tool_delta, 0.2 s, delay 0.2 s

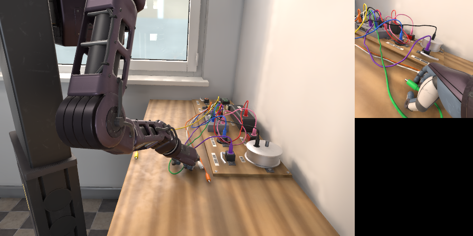R 37 420 665, -6 90 43, 99 1 12, 14, tips 14 20 91, 14 58 92, 5 36 62, -8 34 55, -18 33 50. Base. Camera 420, 1 36 93, 100 -3 0

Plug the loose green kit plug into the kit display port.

R500500501500500501497t500502499i500498499m500500501r500500500l500500500
